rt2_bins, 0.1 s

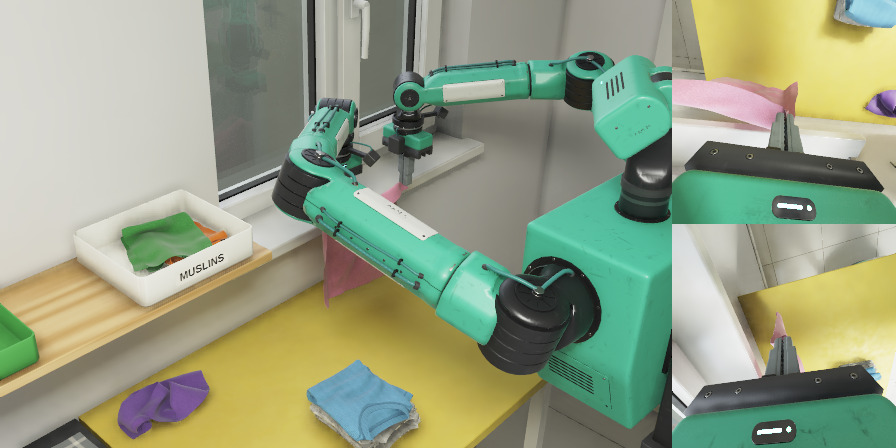R 701 -168 1070, 0 0 -100, -100 -1 0, 1. L 703 43 1070, 0 1 -100, 0 100 1, 2. Base. Camera -458 1077 1907, 65 -58 -49, -67 -75 0

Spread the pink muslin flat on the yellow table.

0 130 130 125 128 128 128 248 131 130 125 128 128 128 255 128 128 128
